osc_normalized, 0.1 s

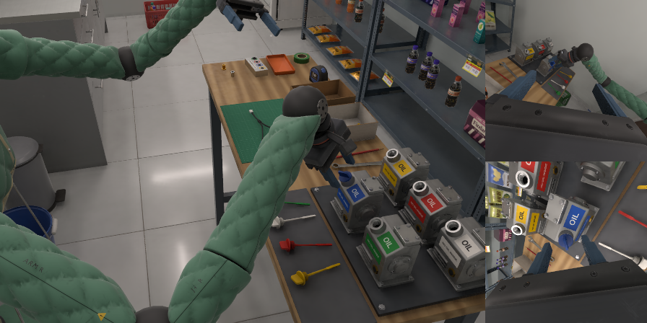R 931 -227 997, 50 0 -87, -71 -57 -41, 58. L 817 96 1218, 26 -92 -30, -88 -35 33, 110. Camera 537 -927 1630, 18 77 -62, 97 -23 0

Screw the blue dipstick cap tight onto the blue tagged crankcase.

[-0.037, 0.002, 0.059, 0.000, 0.000, 0.000, -0.09, 0.000, 0.000, 0.000, 0.000, 0.000, 0.000, -1.00]
